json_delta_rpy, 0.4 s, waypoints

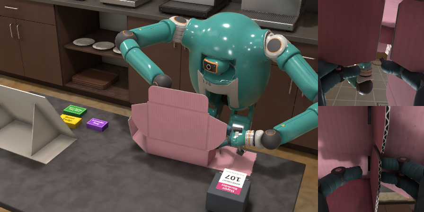R 519 -113 34, -8 -11 -99, 16 -98 9, 23, tips 0 -21 129, 12 19 131, -12 20 131. L 520 105 81, 8 -98 -18, 99 9 -9, 28, tips 0 23 130, 12 -22 131, -12 -22 131. Base. Camera 1756 504 910, -79 -39 -48, -45 89 1

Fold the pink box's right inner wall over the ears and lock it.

{"right": {"position": {"x": 3.8, "y": -1.5, "z": 8.2}, "rotation": {"roll": -4.4, "pitch": -0.5, "yaw": -1.0}, "grip": 0.23, "thumb": {"thumb_x": 0.0, "thumb_y": -3.0, "thumb_z": 1.0}, "index": {"index_x": 0.0, "index_y": 3.1, "index_z": 0.0}, "middle": {"middle_x": 0.0, "middle_y": 3.1, "middle_z": 0.0}}, "left": {"position": {"x": -1.5, "y": 0.2, "z": -5.7}, "rotation": {"roll": -0.3, "pitch": -0.5, "yaw": 0.0}, "grip": 0.21, "thumb": {"thumb_x": 0.0, "thumb_y": -0.6, "thumb_z": -0.1}, "index": {"index_x": 0.0, "index_y": 0.8, "index_z": 0.6}, "middle": {"middle_x": 0.0, "middle_y": -0.2, "middle_z": 0.1}}, "base": {"forward": 0.0, "left": 0.1, "turn_left": 0.0}}
